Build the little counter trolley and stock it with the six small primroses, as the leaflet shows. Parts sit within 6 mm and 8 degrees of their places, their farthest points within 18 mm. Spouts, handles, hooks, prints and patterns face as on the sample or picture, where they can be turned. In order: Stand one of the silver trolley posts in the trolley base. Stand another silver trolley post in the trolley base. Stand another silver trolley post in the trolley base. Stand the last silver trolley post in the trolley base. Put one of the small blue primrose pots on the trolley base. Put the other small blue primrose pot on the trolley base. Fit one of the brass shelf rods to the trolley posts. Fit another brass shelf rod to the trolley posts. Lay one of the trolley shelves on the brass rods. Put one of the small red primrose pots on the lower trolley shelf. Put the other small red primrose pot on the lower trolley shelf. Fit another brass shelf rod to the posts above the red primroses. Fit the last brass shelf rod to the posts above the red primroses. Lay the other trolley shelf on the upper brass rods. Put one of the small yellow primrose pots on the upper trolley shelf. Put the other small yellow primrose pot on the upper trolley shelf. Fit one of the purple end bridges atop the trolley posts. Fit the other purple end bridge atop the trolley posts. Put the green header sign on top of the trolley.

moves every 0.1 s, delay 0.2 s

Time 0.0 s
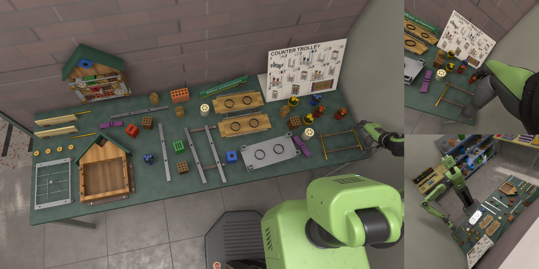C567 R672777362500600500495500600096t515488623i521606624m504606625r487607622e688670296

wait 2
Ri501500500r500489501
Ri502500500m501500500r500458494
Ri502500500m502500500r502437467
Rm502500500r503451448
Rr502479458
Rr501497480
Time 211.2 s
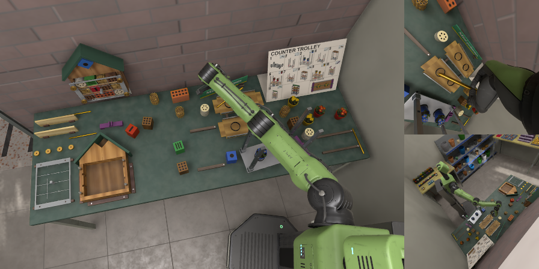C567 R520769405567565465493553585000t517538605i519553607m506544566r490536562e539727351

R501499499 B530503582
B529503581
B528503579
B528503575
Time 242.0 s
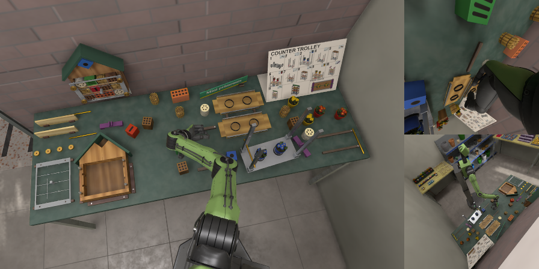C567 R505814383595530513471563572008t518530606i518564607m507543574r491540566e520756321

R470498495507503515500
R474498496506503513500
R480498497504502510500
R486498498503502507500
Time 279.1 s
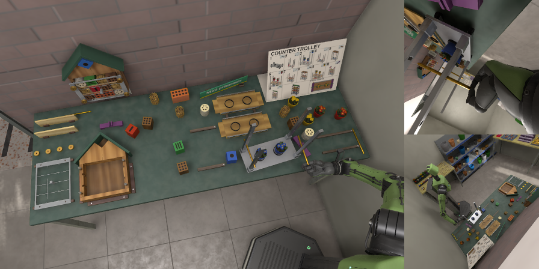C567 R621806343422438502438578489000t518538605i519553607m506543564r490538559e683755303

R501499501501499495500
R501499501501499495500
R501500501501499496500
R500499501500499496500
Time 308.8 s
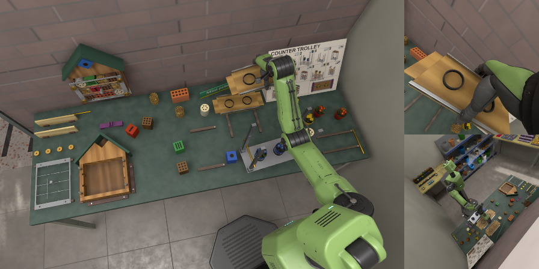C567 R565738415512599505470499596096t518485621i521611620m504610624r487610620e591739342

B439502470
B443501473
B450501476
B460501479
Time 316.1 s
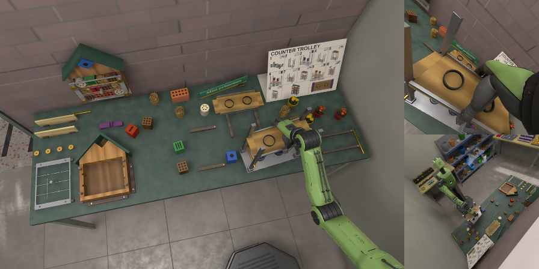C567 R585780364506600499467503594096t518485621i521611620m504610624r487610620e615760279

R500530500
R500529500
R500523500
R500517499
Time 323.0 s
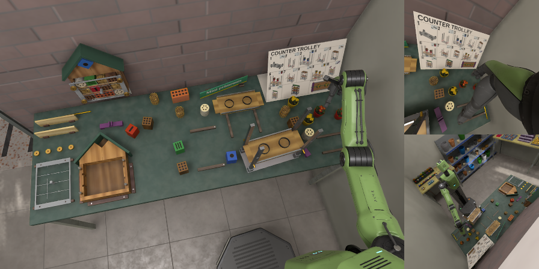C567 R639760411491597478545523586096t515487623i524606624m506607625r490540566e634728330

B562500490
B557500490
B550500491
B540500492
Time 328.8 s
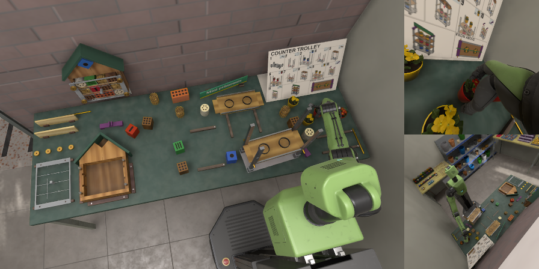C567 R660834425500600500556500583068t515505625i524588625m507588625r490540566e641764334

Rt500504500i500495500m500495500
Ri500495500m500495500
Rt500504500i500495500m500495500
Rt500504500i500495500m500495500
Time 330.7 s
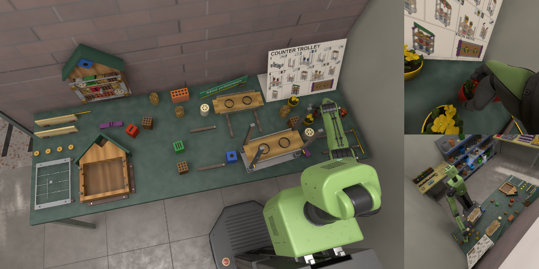C567 R661834425500600500556500583044t515514624i524574625m507574625r490539559e641764334

Rr500499500
hold
Rr500499501
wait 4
R499495500500500500500
R499490500500501500500
R500485500500501499500
R500481500500501499500
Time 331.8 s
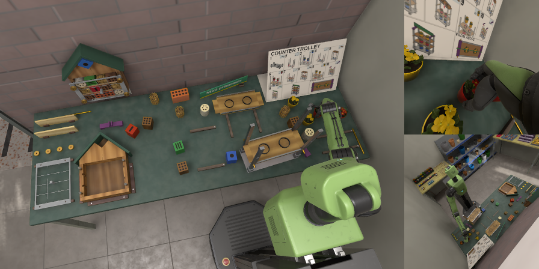C567 R660833425501600499556500583044t515514624i524574625m507574625r490537560e642764333

R499475500500502499500
R499471499500502498500
R500470500501501498500
R500472500501501498500
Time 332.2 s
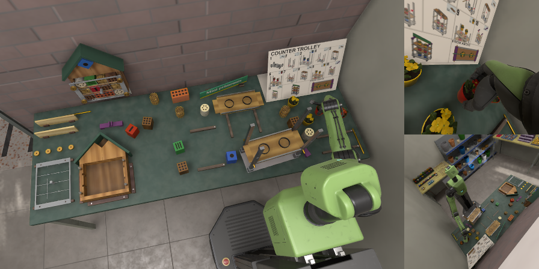C567 R660824425502600500558499581044t515514624i524574625m507574625r490537560e645764331

R499480500
R499488500
R499494500
R500498500500500500500
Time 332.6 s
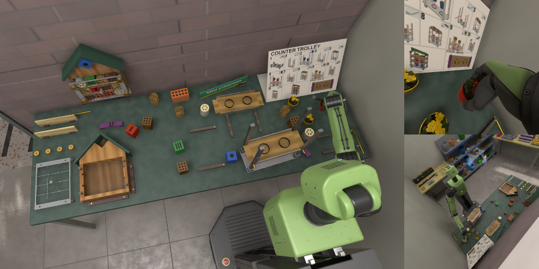C567 R660813425505600501559497581044t515514624i524574625m507574625r490537560e647764330

hold
hold
hold
R502496502500501500500
R505491505499501499500
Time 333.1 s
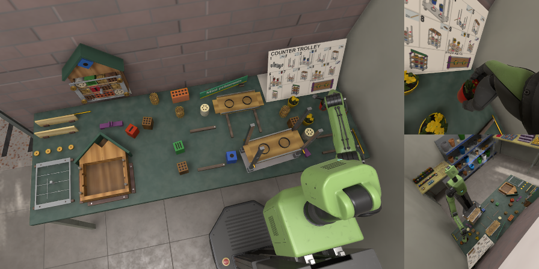C567 R660813425505600501559497581044t515514624i524574625m507574625r490537560e647764330

R509482510499502499500
R513474514499503499500
R515464515499504498500
R514456515498503498500
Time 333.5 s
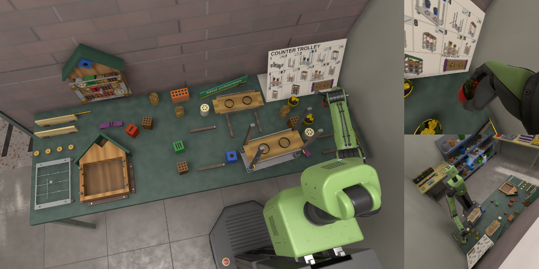C567 R664806429506600499562497579044t515514624i524574625m507574625r490537560e647760335

R511451512499502498500
R506450508499501498500
R501449503500500497500
R495449499500498497500
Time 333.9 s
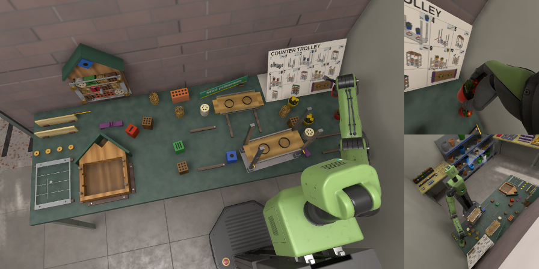C567 R669786434509600497564496577044t515514624i524574625m507574625r490537560e649752343

R489452495501496497500
R484458491501495497500
R483467489501495497500
R485476489501495497500
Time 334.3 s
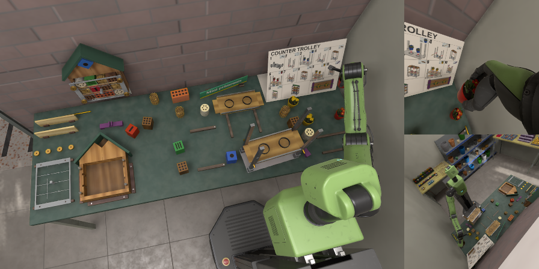C567 R665766433514599499560492580044t515514624i524574625m507574625r490537560e650749345

R489485491
R493492494500498499500
R496497498
hold
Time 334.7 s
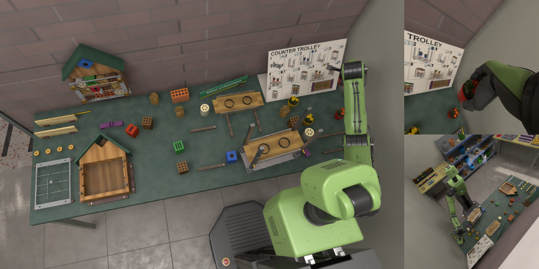C567 R660758429517599501556490582044t515514624i524574625m507574625r490537560e650749345

hold
hold
B496500503
B485500513
B469499528
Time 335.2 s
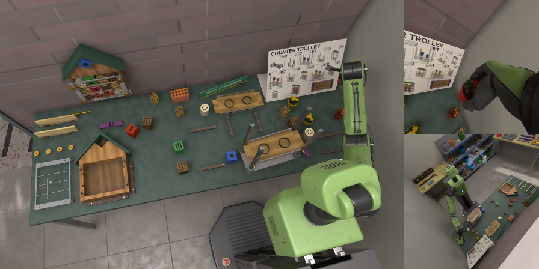C567 R660758429517599501555490583044t515514624i524574625m507574625r490537560e650749344

R499497496 B455498542
B447498548
R499497496501500500500 B444498548
B447498546
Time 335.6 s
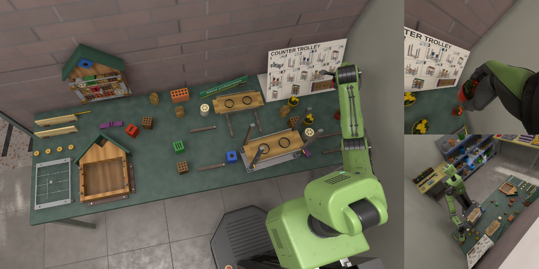C567 R648759422517599502548490587044t515514624i524574625m507574625r490537560e645750336

B457498539
R500501503 B471499526
B487499511
R500502503
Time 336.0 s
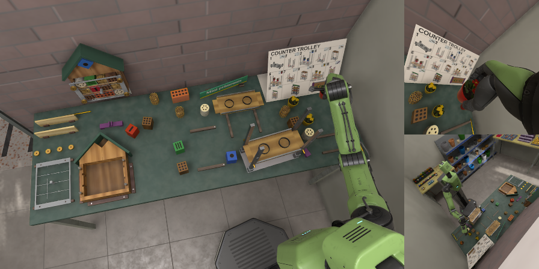C567 R633758409516599505536489593044t515514624i524574625m507574625r490537560e642750325

R500502503
hold
hold
hold
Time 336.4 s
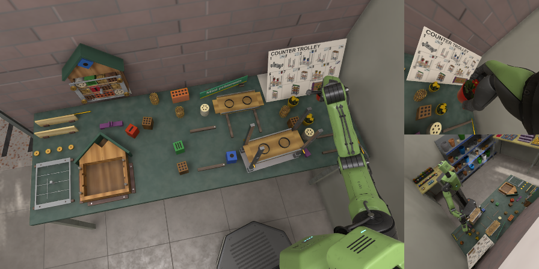C567 R632759409517599505535490593044t515514624i524574625m507574625r490537560e642750325

hold
hold
R495502500500499500500 B500500500
R490502498500498501500
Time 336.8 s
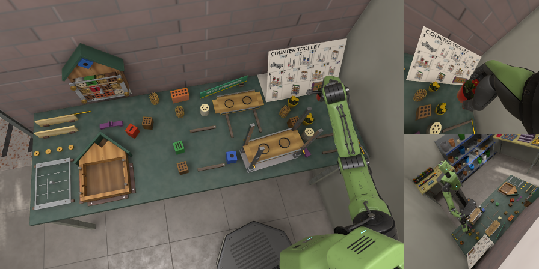C567 R633758409516599505535489593044t515514624i524574625m507574625r490537560e642750325

R480504497499496502500
R470505496499494503500
R460507495499491504500
R454508493498490505500
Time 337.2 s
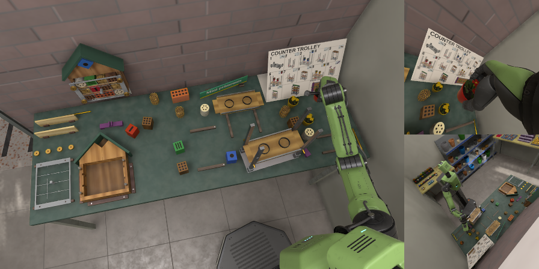C567 R626760408514599505531491595044t515514624i524574625m507574625r490537560e638752324

R451508490498489505500
R451507488499489505500
R452507485499490505500
R454507482499490506500
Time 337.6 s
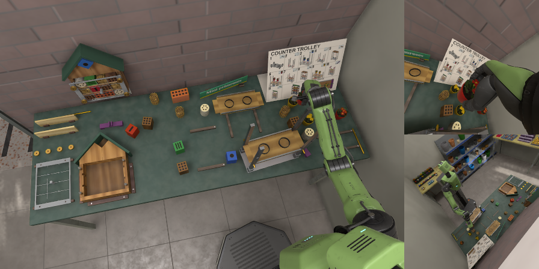C567 R607763405507600504517495598044t515514624i524574625m507574625r490537560e626756323

R456509478499490505500
R460512473499491505500
R469516467499493505500
R482521462498496504500
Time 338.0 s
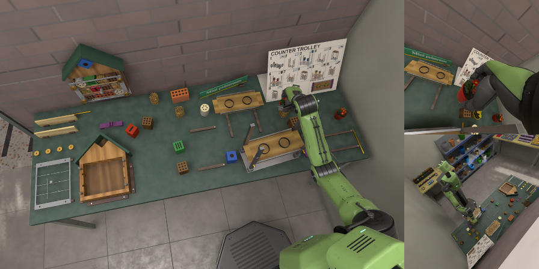C567 R588767397499600504503496600044t515514624i524574625m507574625r490537560e617762317

R500524462498500502500
R516525464498502500500
R526523468498504498500
R530519473498505497500
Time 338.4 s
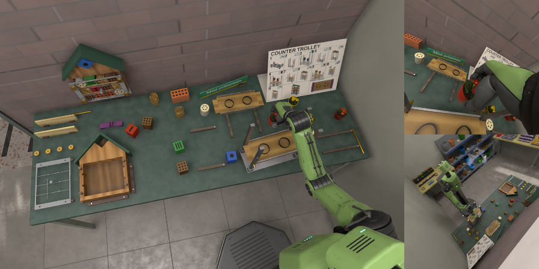C567 R583776382494600502499498600044t515514624i524574625m507574625r490537560e620772304

R527514479498505496500
R522510485499504496500
R516506490
R510503494500501498500
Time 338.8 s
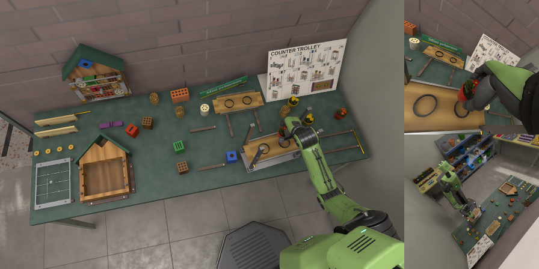C567 R594783371499600500506500600044t515514624i524574625m507574625r490537560e631775295

hold
hold
R500500500
hold
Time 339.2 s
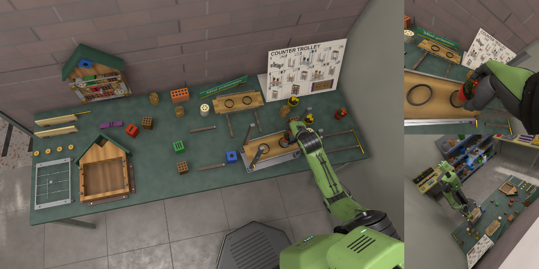C567 R598785368501600500508500600044t515514624i524574625m507574625r490537560e634775294

hold
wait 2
R499505500
R499510501
R499514501500499501500
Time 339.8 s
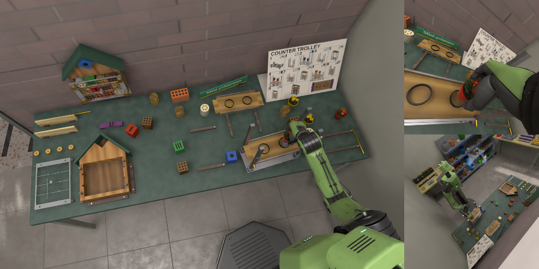C567 R598785368501600500508500600044t515514624i524574625m507574625r490537560e634775294

R499516500
R499514500500499500500
R499510500500499500500
R499507500500499500500
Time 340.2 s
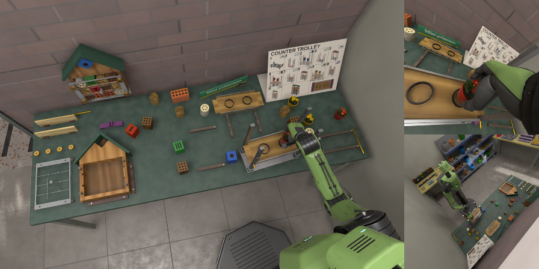C567 R598790369500600500507500600044t515514624i524574625m507574625r490537560e635776291

R500506500500499500500
hold
hold
Rt498492500i500504500m500503500r500499500
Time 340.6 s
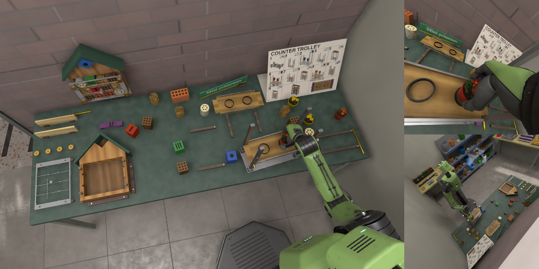C567 R598794369500600500505500600044t515514624i524574625m507573625r490537560e635777289

Rt498491500i500505501m501504501
Rt498491499i499505500m501505501
Rt499493499i499505500m500504500
R500500499t499498500i499505500m498503500
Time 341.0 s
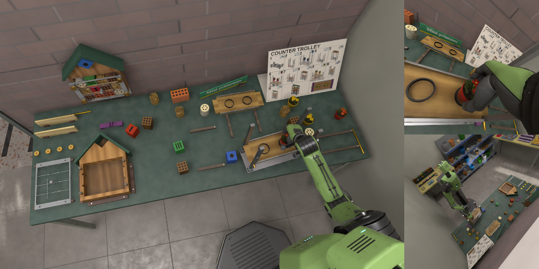C567 R598794369500600500505500600055t514508624i524578626m507576626r490536560e635777289

Rt500501500i499505500m498503500
Rt500503501i499505500m498504500
Ri499505500
Rm499503500
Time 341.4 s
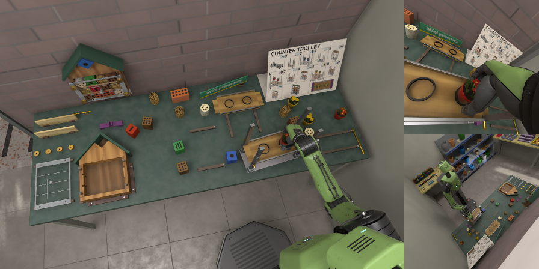C567 R598794369500600500505500600062t513505624i522584625m505581626r490536560e635777289

Rt500501500m499503500
Rm500503500
Rm500503500
R500499500m500503500
R500494501500501500500
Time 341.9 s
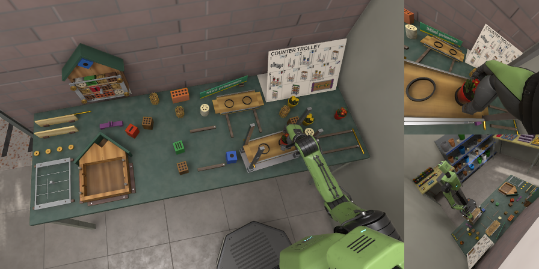C567 R598794369500600500505500600065t513507624i521588626m504586626r490536560e635777289

R499489502
R499483502500502500500
R500478501500503500500
R500471500500503500500
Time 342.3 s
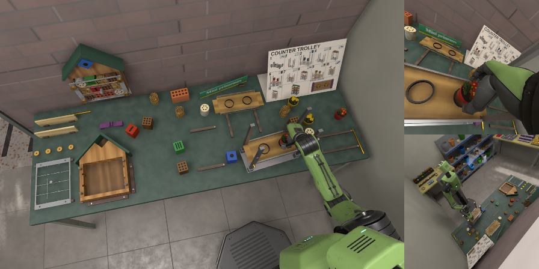C567 R598790369500600499507501600066t513507624i521588626m504588626r490536560e634776292

R497465499501503501500
R488462498502500503500
R479460497504498506500
R474458497506496507500
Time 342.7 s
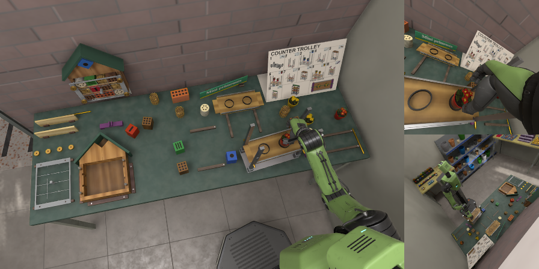C567 R596776369498600501510499600066t513507624i521588626m504588626r490536560e631774299

R476457499508495507500
R483455502510495505500
R492454504512495502500
R501455505513496500500
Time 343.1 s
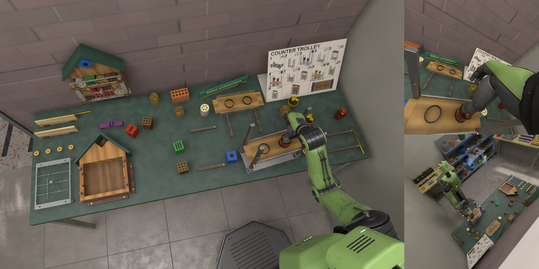C567 R586757369488599513504488599066t513507624i521588626m504588626r490536560e621771305

R509459506512498497500
R512467505510499496500
R513476504508500496500
R510484503505501497500
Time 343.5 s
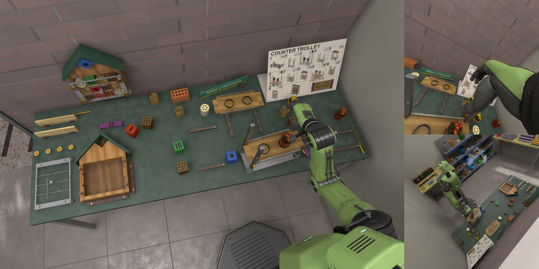C567 R589740372491595529499471596066t513507624i521588626m504588626r490536560e622765313

R506491502503501498500
R502496501
hold
hold
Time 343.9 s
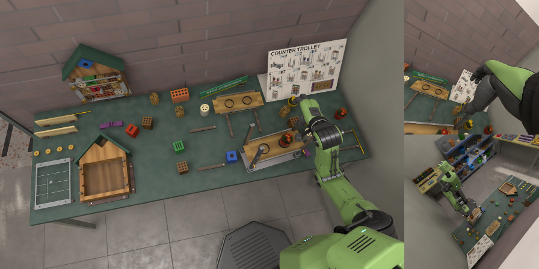C567 R592735373494594534499466594066t513507624i521588626m504588626r490536560e624763316

R500500500
B500500499
B500500489
B500500472
R501500500 B500500454
B500500446
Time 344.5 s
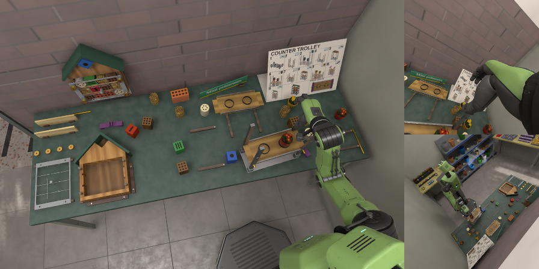C567 R594735373495594534500466594066t513507624i521588626m504588626r490536560e625763315

R502500499 B500500448
B500500459
B500500477
B504500489
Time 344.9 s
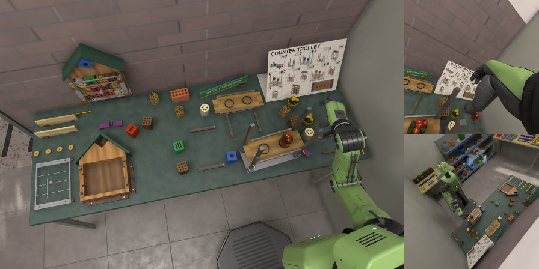C567 R619735370500594535516466593066t513507624i521588626m504588626r490536560e641763308

R498500501 B516500485
R499500502 B531499469
B544498454
B553497444
